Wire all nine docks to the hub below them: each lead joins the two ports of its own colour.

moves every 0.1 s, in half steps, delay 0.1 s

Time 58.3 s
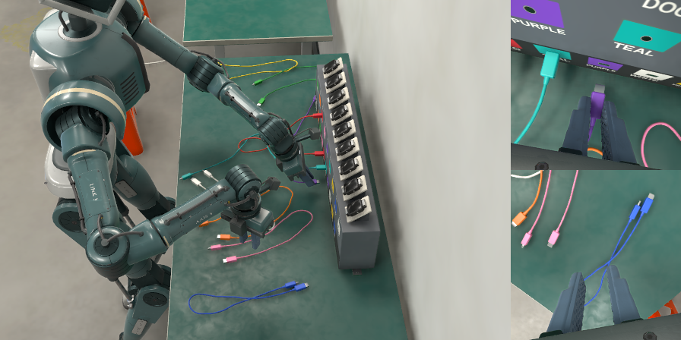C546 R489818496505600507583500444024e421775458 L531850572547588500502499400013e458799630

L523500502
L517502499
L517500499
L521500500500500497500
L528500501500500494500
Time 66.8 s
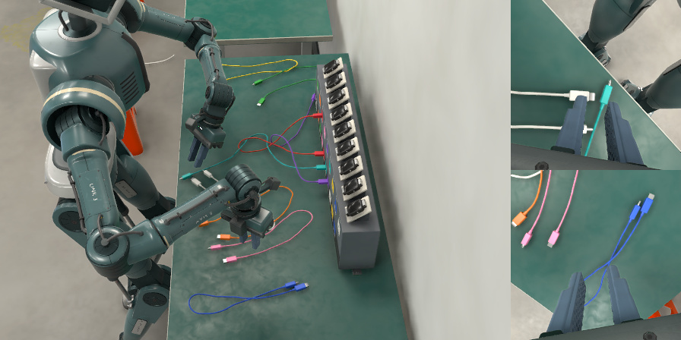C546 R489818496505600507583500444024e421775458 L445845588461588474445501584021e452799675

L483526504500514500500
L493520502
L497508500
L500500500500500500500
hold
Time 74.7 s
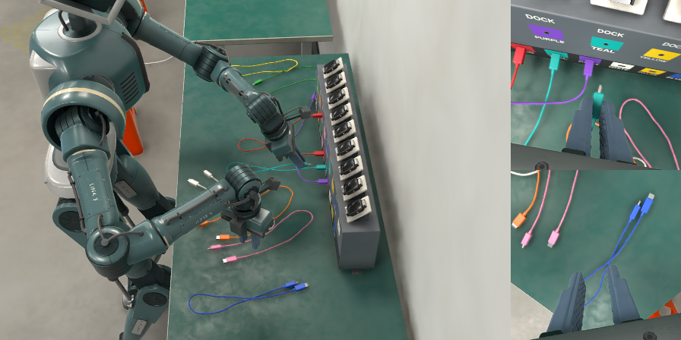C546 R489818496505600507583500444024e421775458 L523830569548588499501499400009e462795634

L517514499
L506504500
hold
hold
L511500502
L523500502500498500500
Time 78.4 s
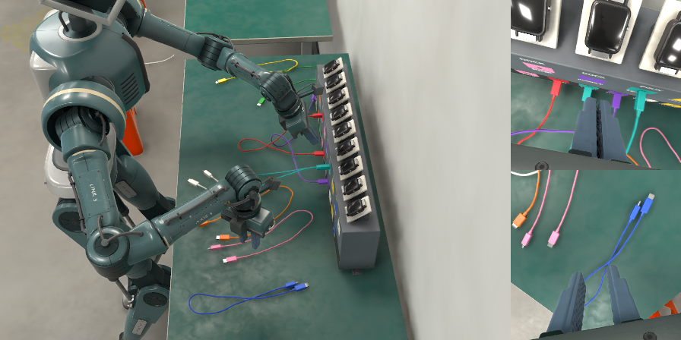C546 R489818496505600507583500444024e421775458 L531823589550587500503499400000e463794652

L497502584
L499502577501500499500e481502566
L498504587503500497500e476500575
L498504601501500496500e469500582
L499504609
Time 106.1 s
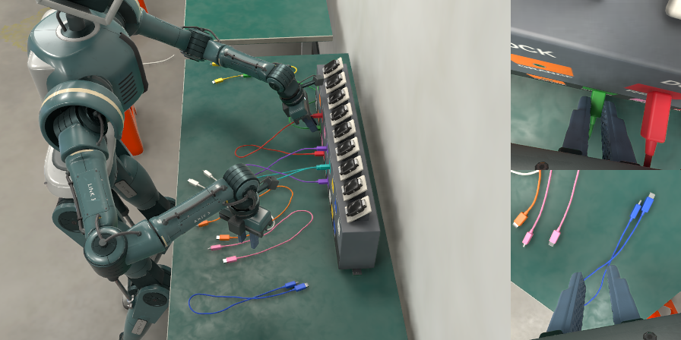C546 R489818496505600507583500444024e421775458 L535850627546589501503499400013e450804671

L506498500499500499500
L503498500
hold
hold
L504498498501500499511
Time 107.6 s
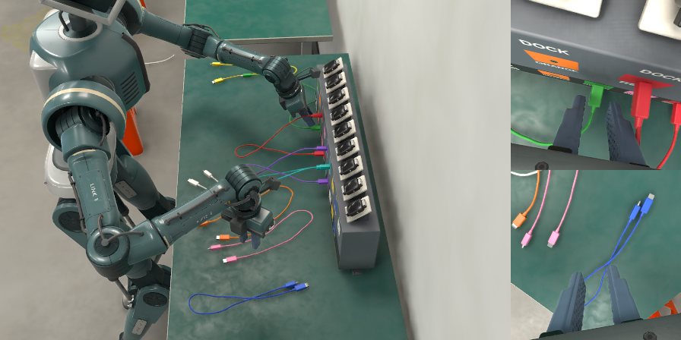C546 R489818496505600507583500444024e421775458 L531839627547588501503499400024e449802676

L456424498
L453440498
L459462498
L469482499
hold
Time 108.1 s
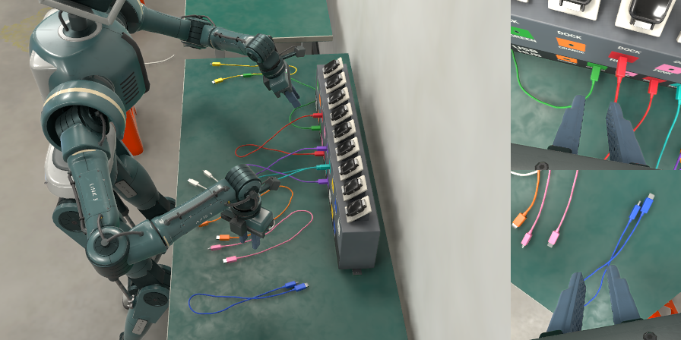C546 R489818496505600507583500444024e421775458 L520823626547588501503499400024e448800680

L494502500
hold
L500500500
hold
B500496500
B501488500
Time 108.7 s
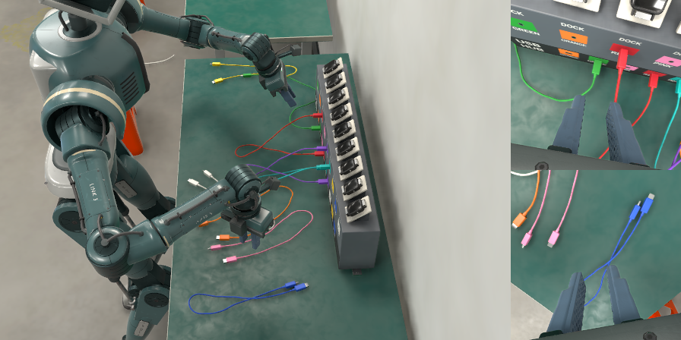C546 R489818496505600507583500444024e421775457 L518823626547588501503499400024e448800680

B502480501
B502473501
B502469501
B503468501
B503469501
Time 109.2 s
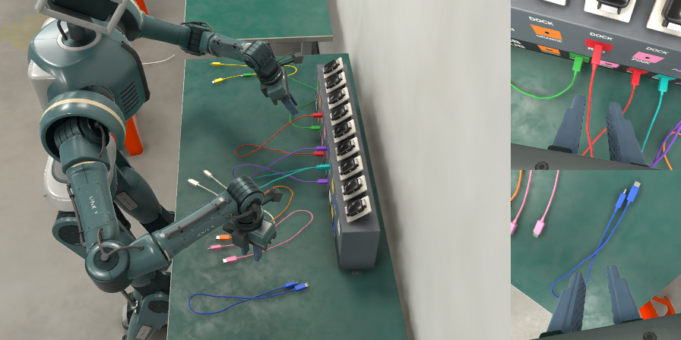C546 R491818484505600507583500444024e422775444 L520823614547588501503499400024e449800666

B503472501
B502477500
B501485500
B500493500
hold
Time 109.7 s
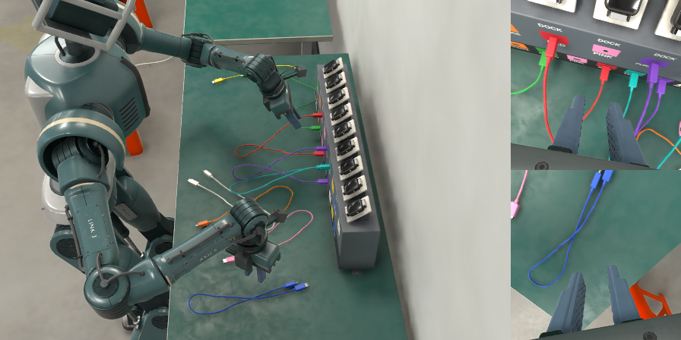C546 R492818472505600507583500445024e424775434 L521823602547588501503499400024e450800656

hold
hold
hold
hold
hold
L496502507500494500497
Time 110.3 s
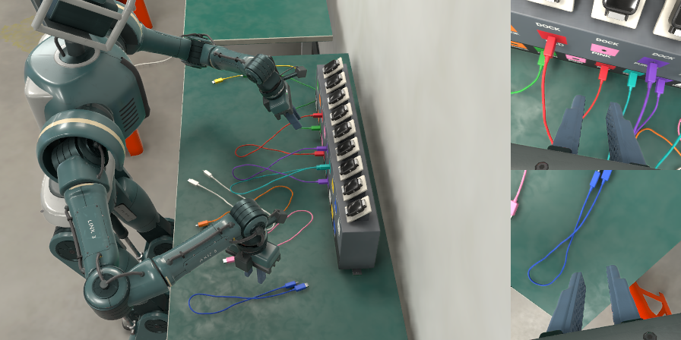C546 R492818473505600507583500445024e424775434 L521823602547588501503499400024e450800656

L491502516500488500500
L483504531500478500500
L478506542500468500500
L474508550500462500500
L475508552500462500500
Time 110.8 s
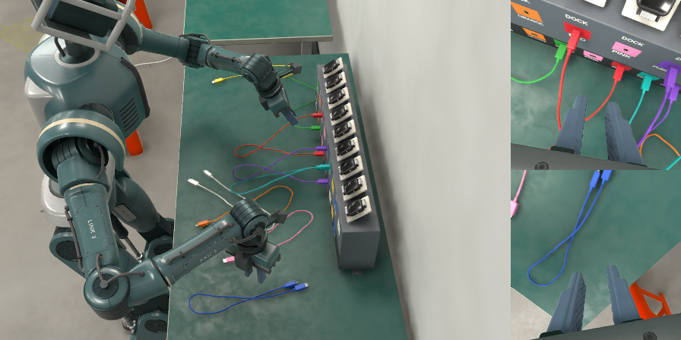C546 R492818473505600507583500445024e424775434 L517824609546588509522499402021e446802659

L473508554500462500500
L473508554500460500500
L472508553501460501500
L472508553501462501500
L472508553501462499500
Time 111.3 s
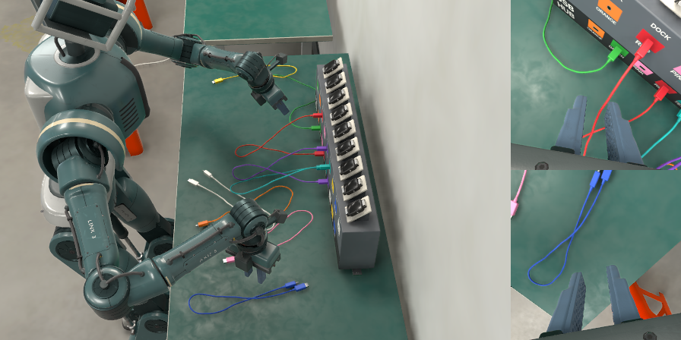C546 R492818473505600507583500445024e424775434 L510826623539588525554499416021e441804662

L473508551501462499500
L472508553501460501500
L472510553501460501500
L472510553500462500500e481500515
L473510551500462500500e486484528
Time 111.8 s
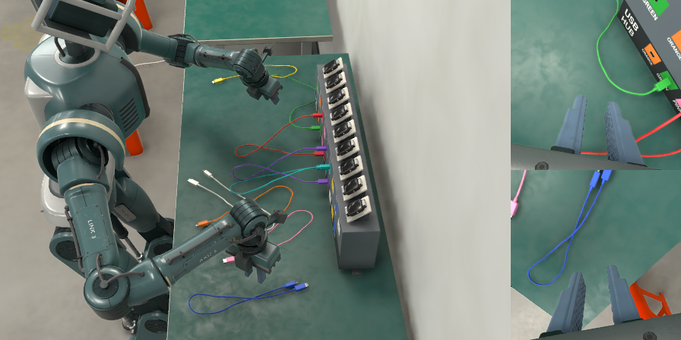C546 R492818473505600507583500445024e424775434 L503829637529588537580499440021e435806666

L472510553500460500500e489470539
L472510553500460500500e491464540
L472510553500462500500e489466539
L473510551500462500500e488470532
L473510551500462500500e486474528
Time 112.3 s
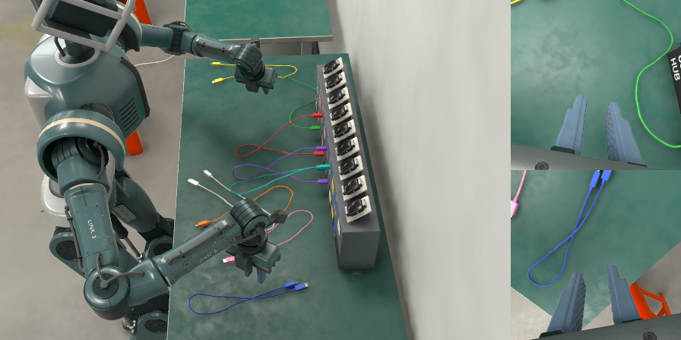C546 R492818473505600507583500445024e424775434 L495832651514588545596499471021e432798675

L473508551500462500500e486478525
L472510553500462500500e486480522
L472510553500460500500e481484521
L472510553500460500500e481482521
L472510550500462500500e484474524
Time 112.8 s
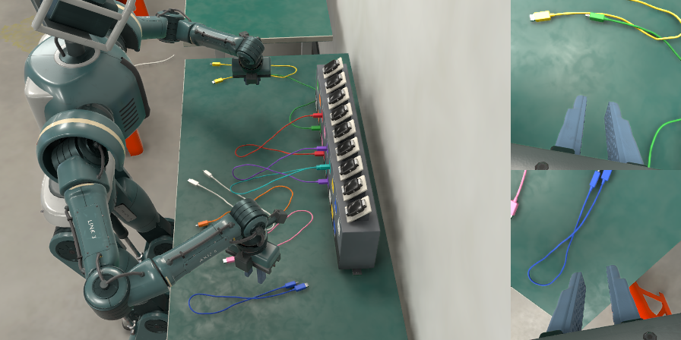C546 R492818473505600507583500445024e424775434 L488834664498588547600499507021e427793681

L472510550500462500500e487462526
L473510551500462500500e484468524
L472510553500460500500e482480517
L470512551500460500500
L472510550500462500500
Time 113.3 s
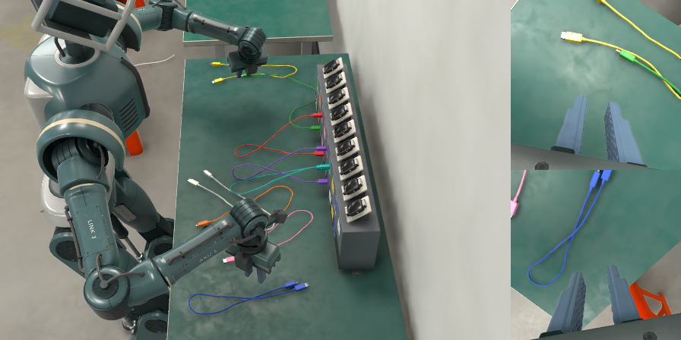C546 R492818473505600507583500445024e424775434 L480837678481588543591500541021e423786687

L473510551500462500500
L473510551500462500500
L472510550500462500500
L472510550500462500500
L473510551500462500500
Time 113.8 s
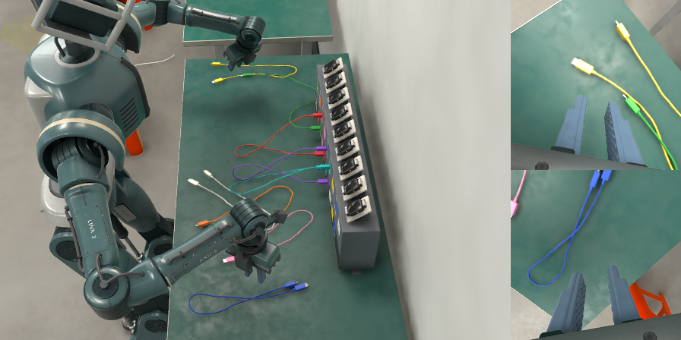C546 R492818473505600507583500445024e424775434 L473840691468588534572500570021e418784689

L473510551500462500500
L473510551500462500500
L472510550500462500500
L472512550500460500500
L473512551500460500500
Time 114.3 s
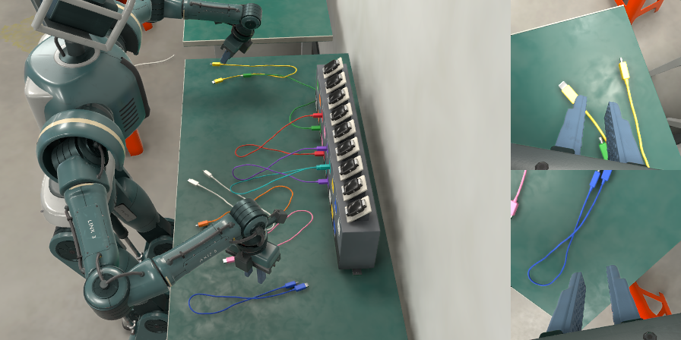C546 R492818473505600507583500445024e424775434 L466843704458588520543500590021e415782691

L474510550500462500500
L473510548503464500500
L474512544503466500500
L483520531500476500500
L494526516500488500500
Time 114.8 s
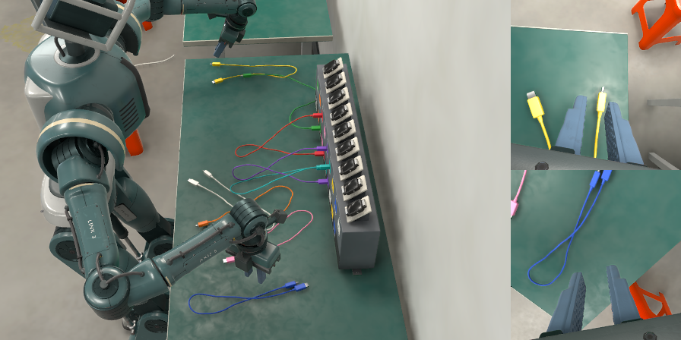C546 R492818473505600507583500445024e424775434 L459846717454588506511499599021e415783691

L499520504
L499508501
hold
hold
L503512500
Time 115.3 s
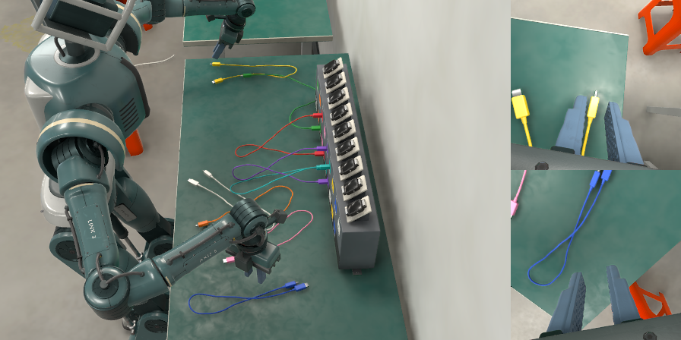C546 R492818473505600507583500445024e424775434 L458849718453588504508499600021e416784690

L504524501500502500500
L504534501
L503536500499502501500
L501532499
L500524500
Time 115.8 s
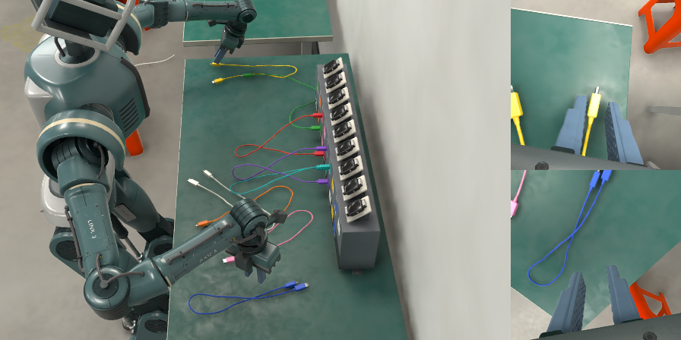C546 R492818473505600507583500445024e424775434 L459856718453588504509500600021e419788687

L500514500
hold
hold
L500498500500500500479
hold
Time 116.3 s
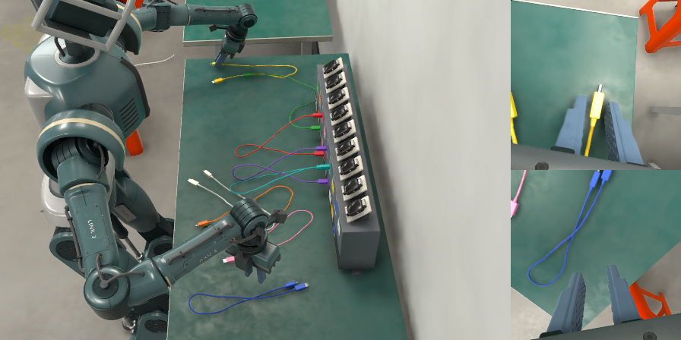C546 R492818473505600507583500445024e424775434 L459859718453588504509500600020e419789687

hold
hold
hold
hold
L500484500
L500470497501504499500
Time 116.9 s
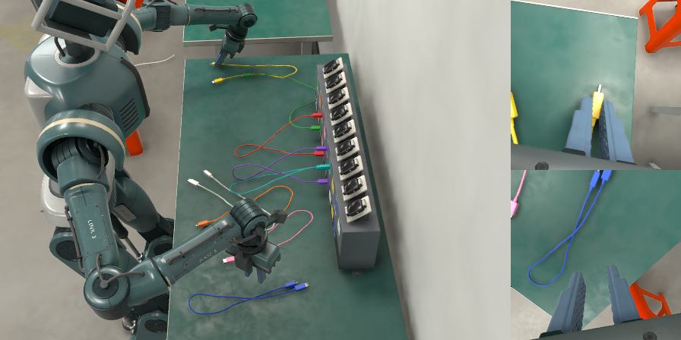C546 R492818473505600507583500445024e424775434 L459858718453588504509500600009e419788687

L502470480500516497500e473474518
L499482459500528497500
L500490446498536496500
L501494442497538497500
L501496442497538497500
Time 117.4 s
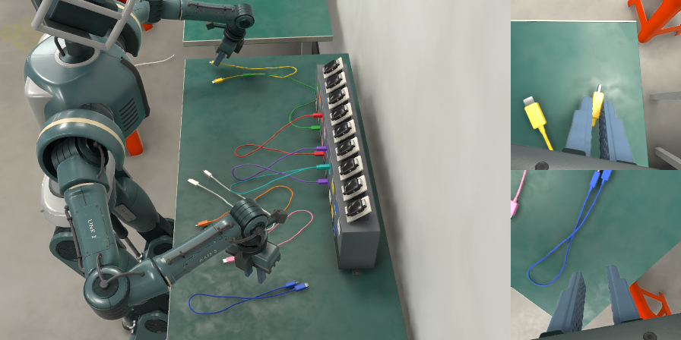C546 R492818473505600507583500445024e424774434 L459853709458589514531499595009e411782691

L500496443498538496500
L500496443497540495500
L500496443496540496500
L501496445497538497500
L501496445497538497500
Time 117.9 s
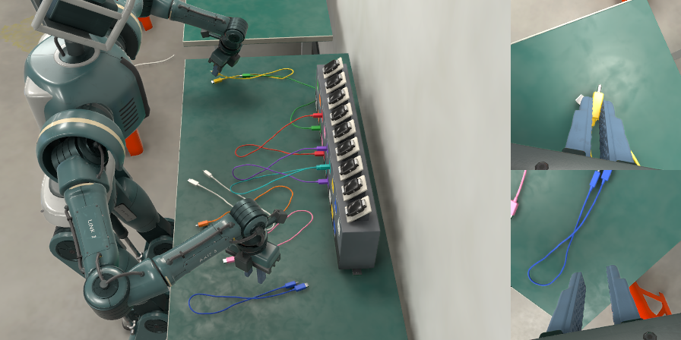C546 R492818473505600507583500445024e424774434 L459852694468591526562500578009e407779693

L501494445497538497500
L500494443496538499500
L501496442494540497500
L503496443494540497500
L503496443496538499500
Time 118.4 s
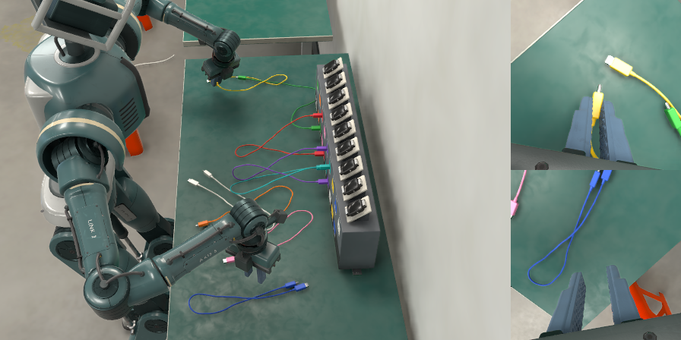C546 R492818473505600507583500445024e424774434 L460850679481593532586500552009e406778694

L501496442496538499500
L501496442496538499500
L501496442494538497500
L501496442496538499500
L501494445494540500500
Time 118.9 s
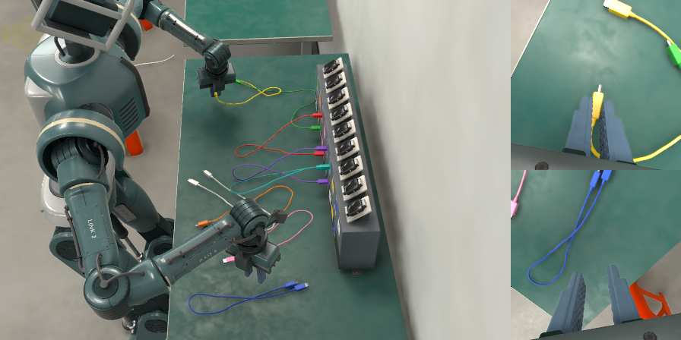C546 R492818473505600507583500445024e424774434 L460849664494594533598500519009e407782692

L501496442494540500500
L501496442494538500500
L501496442496538502500
L501494442496540502500
L498496442496540502500e518518489
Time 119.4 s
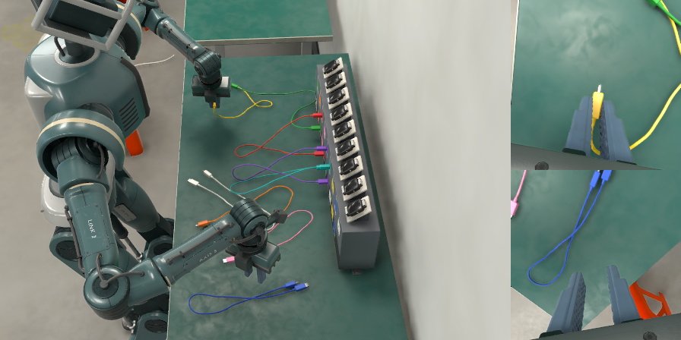C546 R492818473505600507583500445024e424774434 L460848649504596529599500484009e410788689

L501496442494538500500
L501496442493538502500
L501494442495538503500
L501494442496540502500
L500496441496540502500
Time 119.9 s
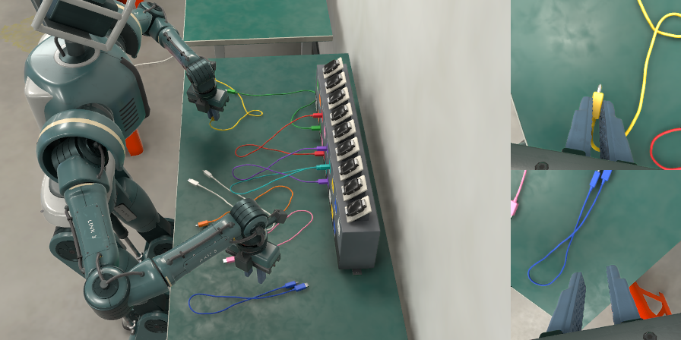C546 R492818473505600507583500445024e424775434 L460846633512597521587500450009e415794685

L500496441497538503500
L500496441496538504500
L501494442496538504500
L501494442496540504500
L500496443497540503500
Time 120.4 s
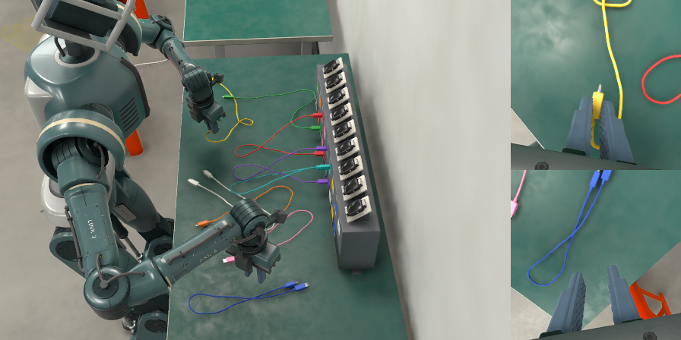C546 R492818473505600507583500445024e424775434 L460845618516598513564500423009e422801678

L500494443497538503500
L500478449497532503500e539510471
L501460457499528504500e553492477
L510446471500518503500e562472485
L526442477500508500500e569456489
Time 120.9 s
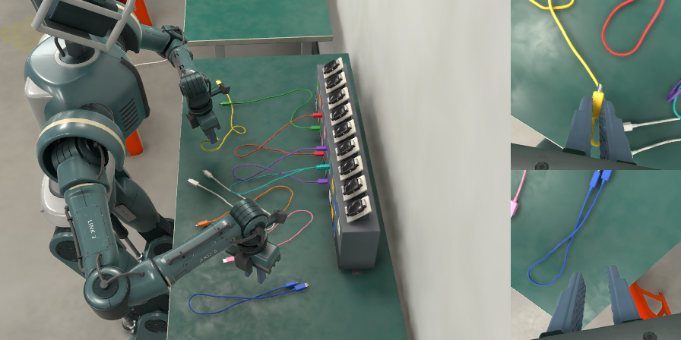C546 R492818473505600507583500445024e424775434 L460839605516598507538500408009e434801671

L558458471501506496500e580448480
L587476457501508493500e583448464
L602486449502508491500e575462452
L602488446502510491500e561478444
L599490444501512490500e552488439
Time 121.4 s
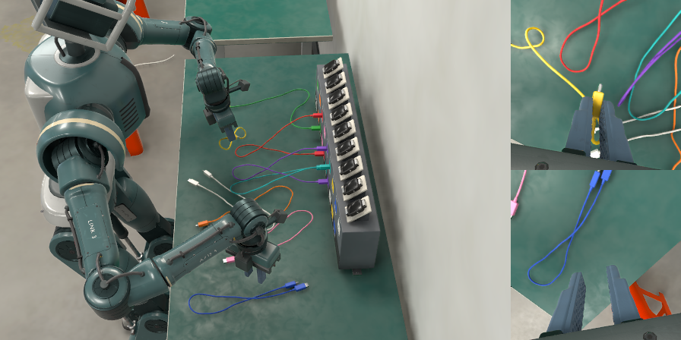C546 R492818473505600507583500445024e424775434 L479831595521597508532501405009e454790662

L599488441502512489500
L597486437502512489500
L594486431501514487500
L588486426502516486500
L583486419502516486500
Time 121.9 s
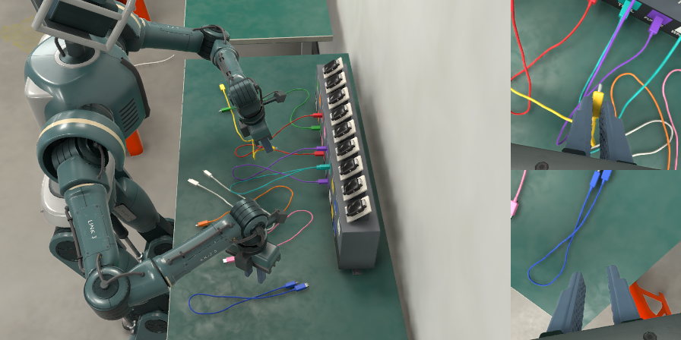C546 R492818473505600507583500445024e424775434 L505827579531595507520500402009e465786644

L573486410501516484500
L563492403499518483500e524480419
L553508408499518483500e511496421
L544526421499516486500
L531538450498510490500
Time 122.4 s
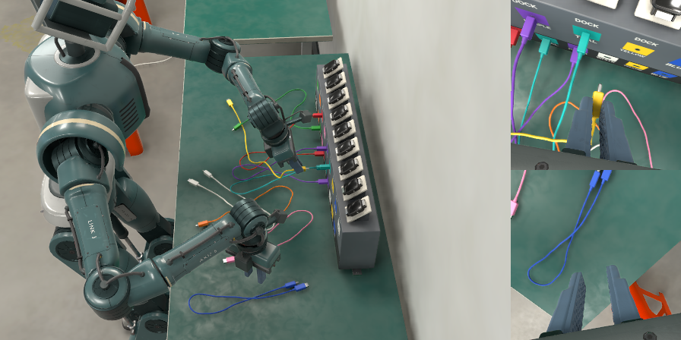C546 R492818473505600507583500445024e424775434 L522826556544590502506500400009e470784623

L522538482
L510526498499502499500
hold
hold
hold
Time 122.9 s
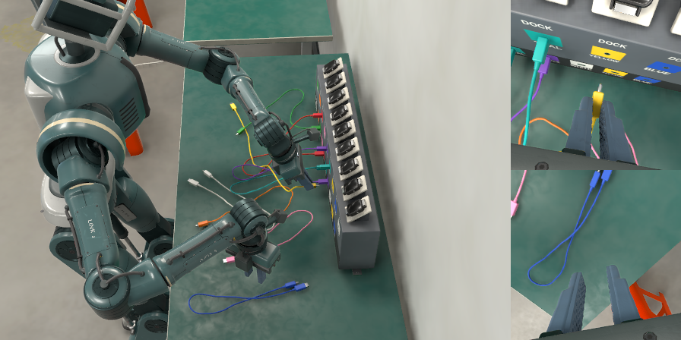C546 R492818473505600507583500445024e424775434 L526832551547588500502499400009e470786620

L513500501
L524500500
L534498501
L538498499
L531500501
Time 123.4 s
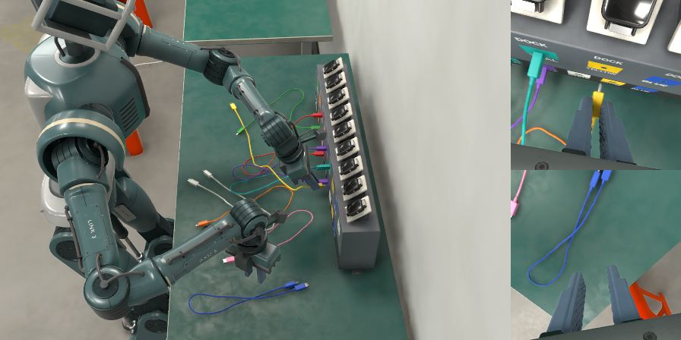C546 R492818473505600507583500445024e424775434 L532832552547589500502499400009e470784617

L521502500
L517502499
L518502500
L521500500500500497500
L528500501500500494500
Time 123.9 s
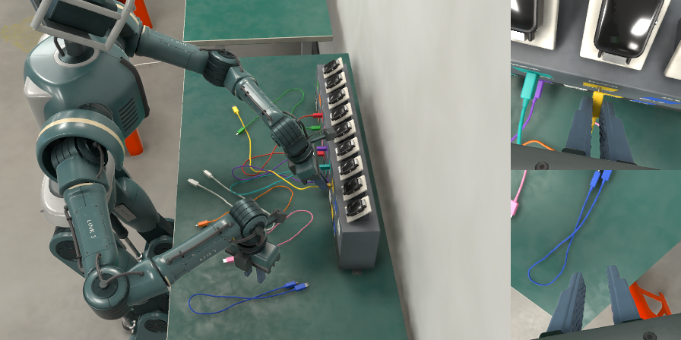C546 R492818473505600507583500445024e424775434 L536832551546589500502499400009e470783614

L533500502
L533500502500500492500
hold
hold
L520500502498500493500
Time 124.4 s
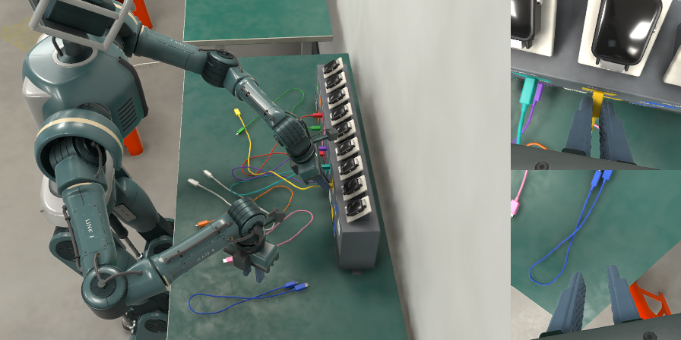C546 R492818473505600507583500445024e424775434 L537832551545589501502500400009e470783613

L507500501498500496500
L504500501
L506500500500500497500
hold
hold
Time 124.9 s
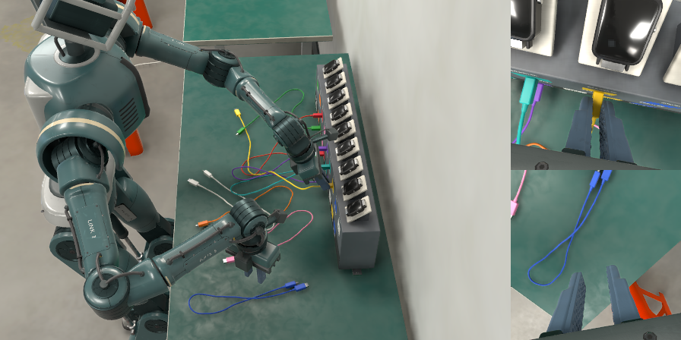C546 R492818473505600507583500445024e424775434 L537832551546589500502500400009e471783614

L506500500499500499511
hold
hold
L506500500500500497500
hold
hold
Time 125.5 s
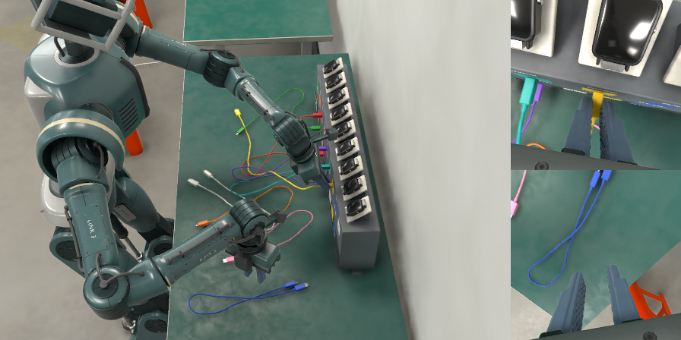C546 R492818473505600507583500445024e424775434 L537832551546589500502499400019e471783614

hold
hold
L499498501
L492486500
L485470502500502500500
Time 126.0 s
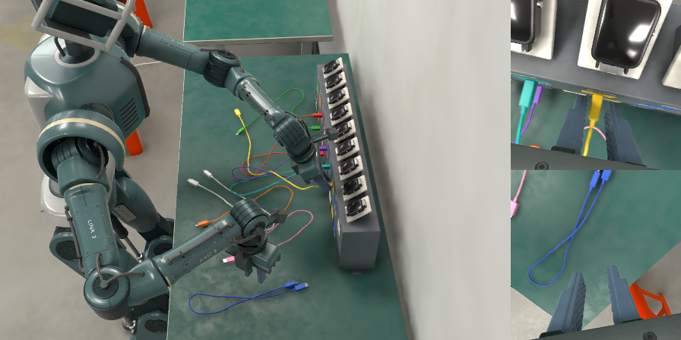C546 R492818473505600507583500445024e424775434 L537831551546589500502499400020e471783615

L471458512500510500500e506488541
L460456523500518500500e506488562
L461472538500528500500
L466492544500536503500
L470504548500540503500
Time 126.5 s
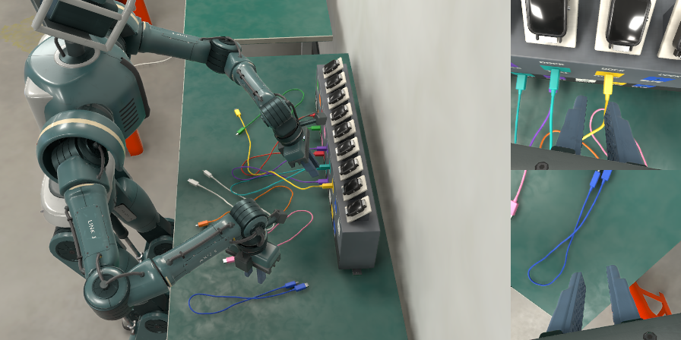C546 R492818473505600507583500445024e424775434 L528823558546588491483499402020e471782631

L471506547500540500500
L470508548500538500500
L470506548500538500500
L470506548501540501500
L470506548501540501500
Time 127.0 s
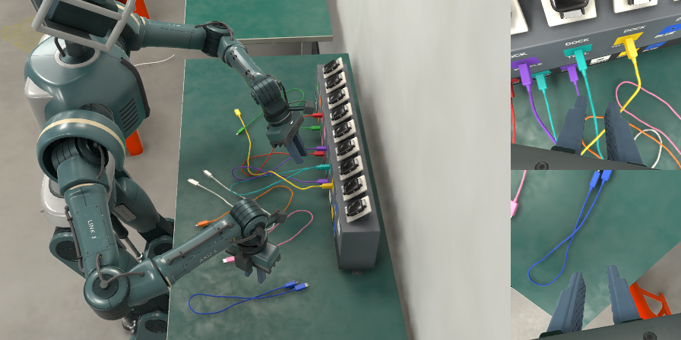C546 R492818473505600507583500445024e424775434 L520825571540588476449500414020e464783651

L471506547499538501500
L473508548499538501500e467490561
L472508550500540500500e466486558
L470508548500540500500
L470508548500538500500
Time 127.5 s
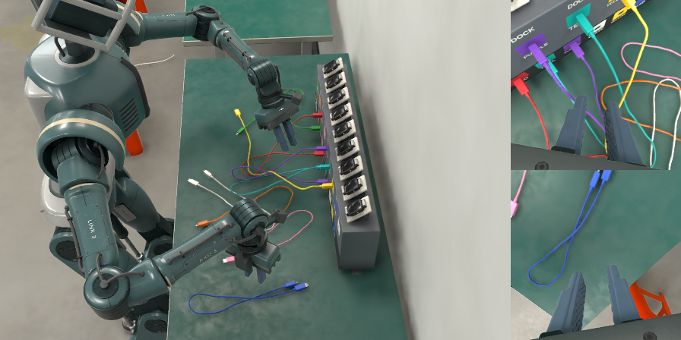C546 R492818473505600507583500445024e424775434 L512826584529588463423500437020e455781666

L470508548500538500500
L470510548501540501500
L470512548501540501500
L470512548500540500500
L469512550500540500500
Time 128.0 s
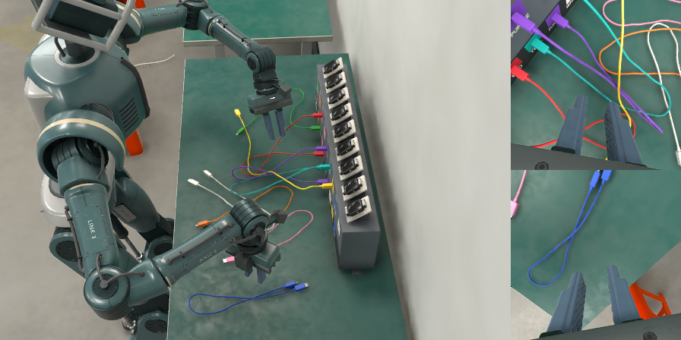C546 R492818473505600507583500445024e424775434 L504829596515588456405500467020e446779676

L469514550500540500500
L470514548500540500500
L470514548500540500500
L470514548500540500500
L469516547500538500500
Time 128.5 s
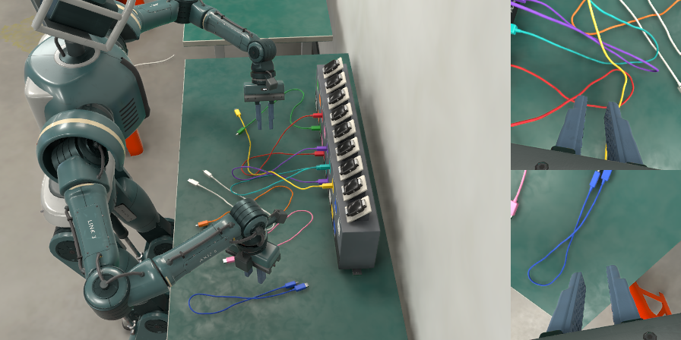C546 R492818473505600507583500445024e424775434 L496833609499588453400500503020e439778682

L469516547500538500500
L469514547500540500500
L470514548500540500500
L469514547500540500500
L469514547500538500500e489490509
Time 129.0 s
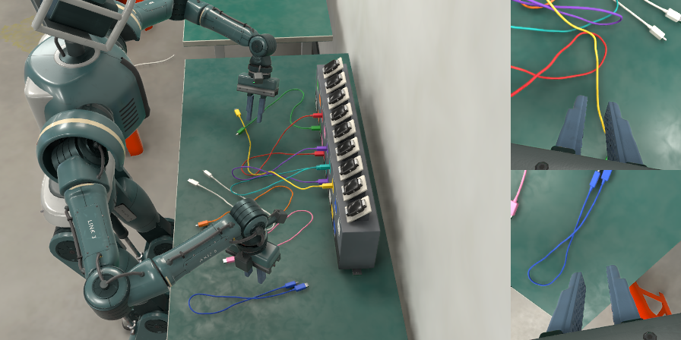C546 R492818473505600507583500445024e424775434 L488836621483588456407500537020e435777685

L469514547500540500500
L469518547500538500500
L470532543500536500500
L475546537500530500500
L486548522501518501500
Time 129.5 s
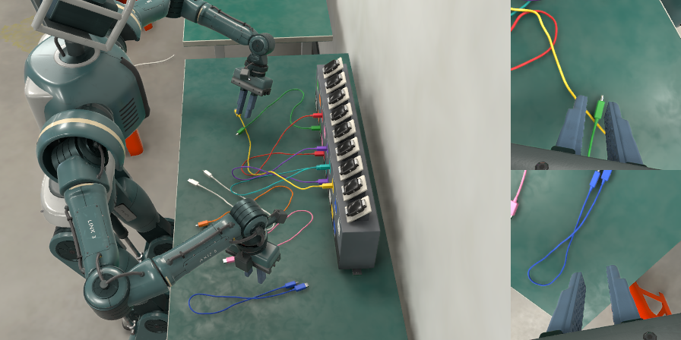C546 R492818473505600507583500445024e424775434 L480844633470588464424501565020e432777686

L495540509501508501500
L499524501500502500500
hold
hold
L501500499
L501502499
